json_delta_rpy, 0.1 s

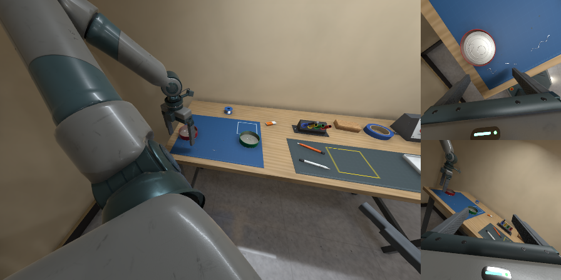R 477 -41 244, 36 93 -7, 87 -31 38, 128. L 256 559 53, 0 1 -100, 40 -92 -1, 124. Camera 98 70 514, 40 60 -70, 83 -55 0

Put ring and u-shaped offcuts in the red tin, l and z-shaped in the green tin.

{}
